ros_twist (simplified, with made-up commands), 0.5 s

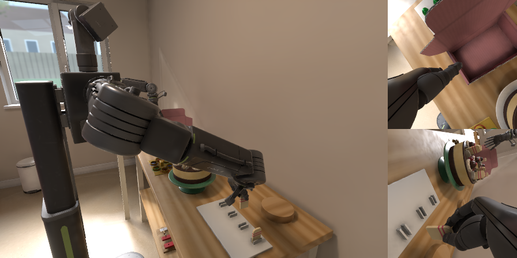R 373 -488 122, 49 -9 -87, 18 98 0, 1, tips 13 34 104, 20 47 105, 5 47 105, -8 34 49, -18 34 44. L 454 305 211, -6 -71 -71, -7 -70 71, 11, tips 58 -74 73, 25 -94 100, 5 -101 106, -16 -95 100, -35 -81 87. Base. Camera -48 -823 486, 55 79 -27, 82 -57 0

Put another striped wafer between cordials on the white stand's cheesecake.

right_twist: {linear: {x: 0.029, y: 0.079, z: 0.189}, angular: {x: 0.01, y: 0.00, z: 0.09}}
right_gripper: {position: 0.000}
right_thumb: {thumb_x: 0.000, thumb_y: 0.000, thumb_z: 0.000}
right_index: {index_x: 0.000, index_y: 0.000, index_z: 0.000}
right_middle: {middle_x: 0.000, middle_y: 0.000, middle_z: 0.000}
right_ring: {ring_x: 0.000, ring_y: 0.000, ring_z: 0.000}
right_little: {little_x: 0.000, little_y: 0.000, little_z: 0.000}
left_twist: {linear: {x: 0.000, y: 0.000, z: 0.000}, angular: {x: 0.00, y: 0.00, z: 0.00}}
left_gripper: {position: 0.011}
left_thumb: {thumb_x: 0.000, thumb_y: 0.000, thumb_z: 0.000}
left_index: {index_x: 0.000, index_y: 0.000, index_z: 0.000}
left_middle: {middle_x: 0.000, middle_y: 0.000, middle_z: 0.000}
left_ring: {ring_x: 0.000, ring_y: 0.000, ring_z: 0.000}
left_little: {little_x: 0.000, little_y: 0.000, little_z: 0.000}
cmd_vel: {linear: {x: 0.000, y: 0.000}, angular: {z: 0.000}}
